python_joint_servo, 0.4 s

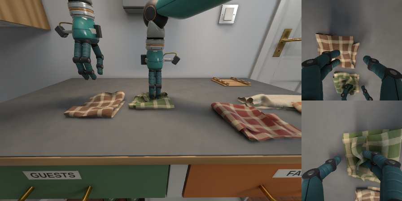R joints 114 33 -90 71 94 -74 -119, 587 -13 201, 8 0 -100, -100 -2 -8, 48, tips 0 -33 146, 12 32 147, -12 31 147. L joints 110 62 -80 90 -83 86 51, 560 188 278, 1 0 -100, 100 -3 1, 52, tips 0 35 146, 12 -34 147, -12 -34 146. Torso joints 406. Base. Head 0 25. Camera 191 0 345, 91 0 -42, 0 -100 0
right.servo_j([1.983, 0.579, -1.575, 1.246, 1.642, -1.289, -2.076])
right.gripper.move(0.048)
right.move_thumb(0.000, -0.033, 0.146)
right.move_index(0.012, 0.032, 0.147)
right.move_middle(-0.012, 0.031, 0.147)
left.servo_j([1.921, 1.076, -1.393, 1.565, -1.444, 1.496, 0.882])
left.gripper.move(0.052)
left.move_thumb(0.000, 0.035, 0.146)
left.move_index(0.012, -0.034, 0.147)
left.move_middle(-0.012, -0.034, 0.146)
torso.move(0.406)
base.move(0.000, 0.000, 0.000)
head.move(0.000, 0.436)

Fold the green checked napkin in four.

right.servo_j([1.993, 0.591, -1.570, 1.273, 1.643, -1.297, -2.060])
right.gripper.move(0.039)
right.move_thumb(0.000, -0.029, 0.145)
right.move_index(0.012, 0.029, 0.146)
right.move_middle(-0.012, 0.029, 0.146)
